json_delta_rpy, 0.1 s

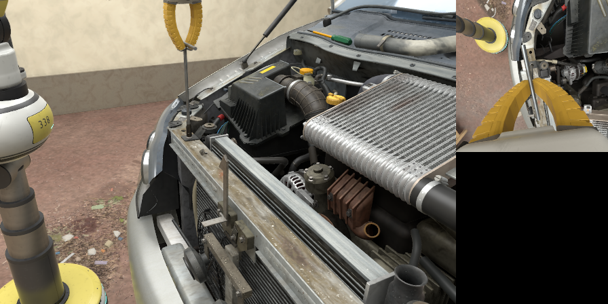R 634 -117 1288, 0 0 -100, 90 43 0, 1. Camera 755 -1155 1480, -1 90 -43, 100 1 0

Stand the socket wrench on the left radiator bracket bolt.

{"arm": {"grip": 0.00}}
